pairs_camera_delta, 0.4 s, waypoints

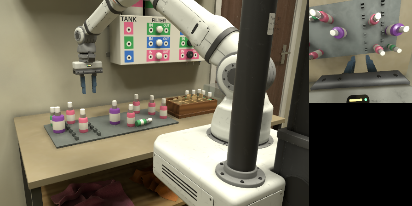R -275 -53 1090, -1 97 26, -86 13 -49, 32. Base. Camera 382, 2 -96 -26

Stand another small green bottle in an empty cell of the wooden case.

position x=-127 y=+41 z=-61 rotation rx=+0.4 ry=-0.1 rz=+0.4 | base forward=+0 left=+0 turn_left=+0.0
